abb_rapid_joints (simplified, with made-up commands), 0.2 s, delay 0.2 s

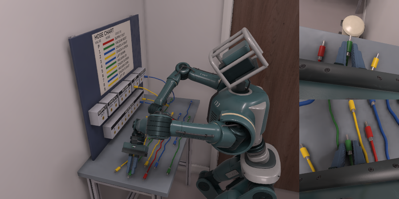R joints 106 8 -123 90 -83 102 -14, 444 -152 836, -2 -68 -73, -100 3 0, 19. L joints 116 34 -134 103 -96 96 -30, 454 331 855, 0 69 -72, 100 -1 -1, 12. Torso joints 279. Base. Camera 69 1068 1618, 32 -84 -44, -94 -33 -5
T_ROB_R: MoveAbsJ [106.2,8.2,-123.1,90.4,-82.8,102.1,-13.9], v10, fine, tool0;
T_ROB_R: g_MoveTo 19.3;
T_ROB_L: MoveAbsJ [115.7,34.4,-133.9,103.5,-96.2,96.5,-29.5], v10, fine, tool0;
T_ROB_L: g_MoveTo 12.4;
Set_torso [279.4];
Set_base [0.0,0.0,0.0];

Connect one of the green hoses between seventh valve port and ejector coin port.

T_ROB_R: MoveAbsJ [106.2,8.3,-123.0,90.5,-82.8,102.0,-13.8], v10, fine, tool0;
T_ROB_R: g_MoveTo 0.0;
T_ROB_L: g_MoveTo 0.0;
Set_base [0.1,0.0,0.0];
